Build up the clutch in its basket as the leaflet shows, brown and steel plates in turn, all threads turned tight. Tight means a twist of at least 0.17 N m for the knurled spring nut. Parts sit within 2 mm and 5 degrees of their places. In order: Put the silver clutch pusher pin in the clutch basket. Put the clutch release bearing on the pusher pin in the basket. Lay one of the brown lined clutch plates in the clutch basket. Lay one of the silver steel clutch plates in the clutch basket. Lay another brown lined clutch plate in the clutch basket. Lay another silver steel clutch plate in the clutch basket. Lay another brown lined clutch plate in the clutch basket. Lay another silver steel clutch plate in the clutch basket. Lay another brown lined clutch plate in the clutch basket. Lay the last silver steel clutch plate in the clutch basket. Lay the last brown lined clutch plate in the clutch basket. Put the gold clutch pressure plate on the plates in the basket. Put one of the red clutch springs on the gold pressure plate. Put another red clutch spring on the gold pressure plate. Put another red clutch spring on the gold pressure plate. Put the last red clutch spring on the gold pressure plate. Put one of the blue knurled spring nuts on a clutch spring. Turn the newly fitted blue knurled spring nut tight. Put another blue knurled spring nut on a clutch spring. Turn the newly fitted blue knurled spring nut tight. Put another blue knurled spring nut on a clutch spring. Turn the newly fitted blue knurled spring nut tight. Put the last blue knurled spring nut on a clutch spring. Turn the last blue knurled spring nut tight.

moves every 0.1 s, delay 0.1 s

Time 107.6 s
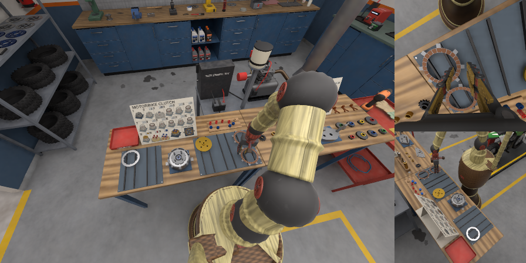C556 R574721356500600500402500520036e560558310

R499516500
R499518499
R499513499
R499507498
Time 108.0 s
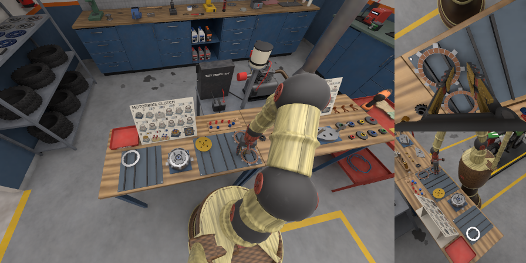C556 R574727356500600500402500520036e560562314

hold
hold
R499500498499500500485
hold
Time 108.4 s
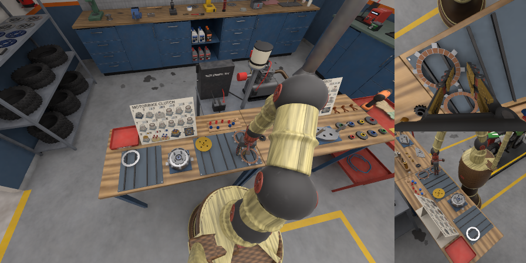C556 R574728356500600500402500520036e561563315

hold
hold
hold
hold
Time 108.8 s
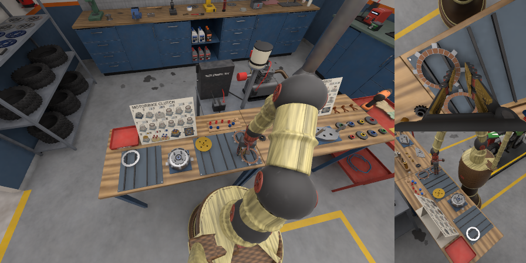C556 R574728356501600499402501520026e560563315

hold
R499500498500500501492
R499495498
R499486498
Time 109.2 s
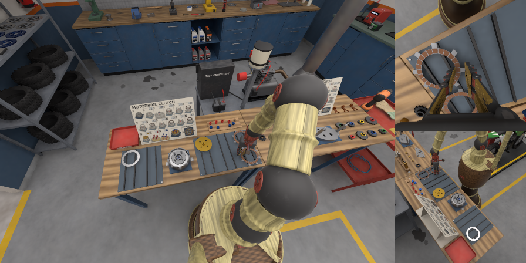C556 R574728356500600500402500520025e561563315

R491475498501499500500
R476469496
R461470493500497500500
R452476493499496500500
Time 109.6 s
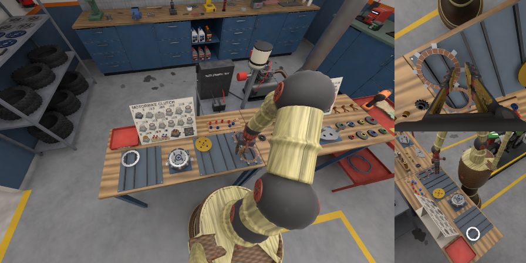C556 R567719355500600500402500519025e556557309

R448481493499495501504
R446482493500495501500
R446482493500495501500
R447481492500495501500
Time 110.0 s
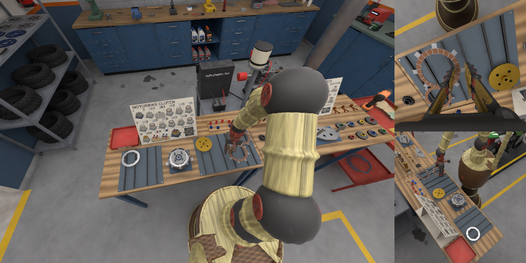C556 R547711352501600500401501512025e545550302

R447482492499495502500
R447482492499494502500
R447482492499494502500
R447482493500494501500
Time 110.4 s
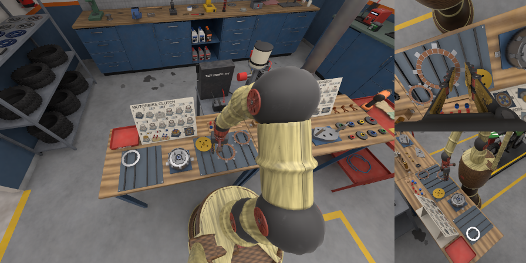C556 R525704350501600500400501504025e535546296

R447483493500494501500
R446486492500493502500
R446489492499494502500
R446492493499494502500
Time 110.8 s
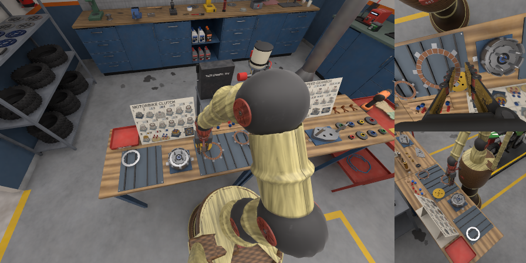C556 R503698347501600501400501495025e528544290

R445494493499494501500
R445497492500494501500
R445498492500495501500
R445498492500495502500
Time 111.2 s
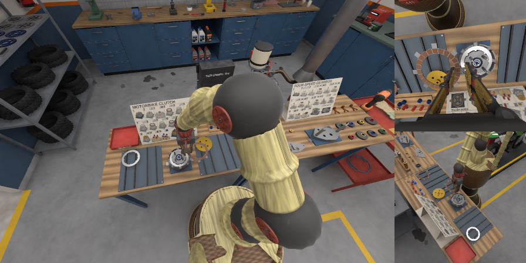C556 R481697344502600500401502487025e519545290

R446500493499495502500
R447505493499496501500
R456515494500497501500
R471526496
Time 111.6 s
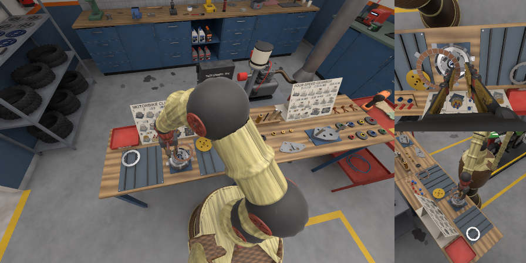C556 R459698342501600500402501481025e508548292

R487530497
R497524498
R501513499
hold
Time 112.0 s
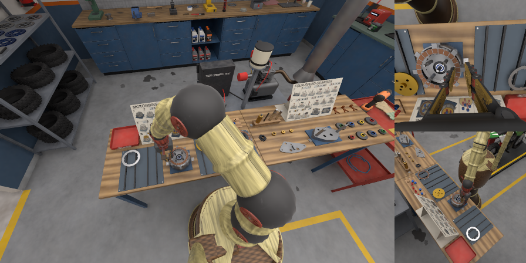C556 R454709340500600500402500480025e500555296

R501500499
hold
hold
hold
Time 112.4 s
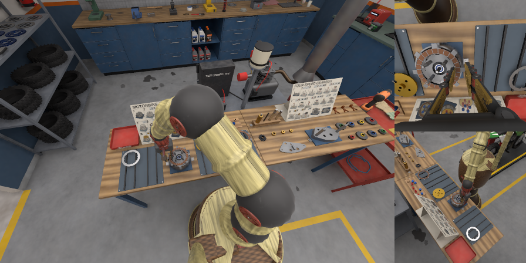C556 R454710341500600500402500480025e499556297

hold
R503498499
hold
hold
hold
